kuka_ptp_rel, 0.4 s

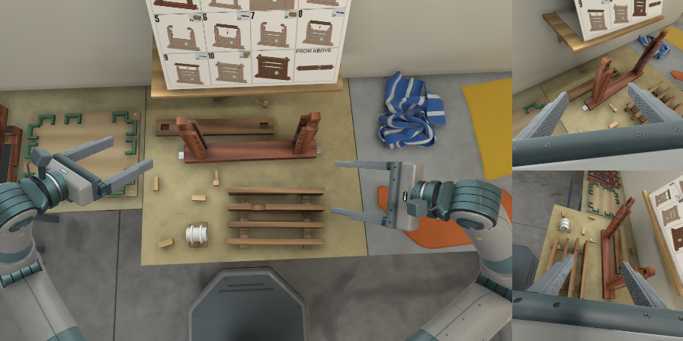R joints 50 61 -14 126 -71 84 -30, 490 -244 363, 26 70 -66, 96 -12 26, 93. L joints 51 44 -10 126 -101 96 29, 592 236 355, 54 -54 -64, -52 -82 25, 117. Torso joints 682. Base. Camera 363 -50 1110, 23 -1 -97, -4 -100 0

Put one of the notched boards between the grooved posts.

R: PTP_REL {A1 3.66, A2 -8.29, A3 -14.87, A4 3.32, A5 -15.41, A6 8.31, A7 9.88}
R: GRIP(44.0)
L: PTP_REL {A1 12.72, A2 1.16, A3 -27.83, A4 0.80, A5 -0.17, A6 2.58, A7 -0.83}
L: GRIP(84.6)
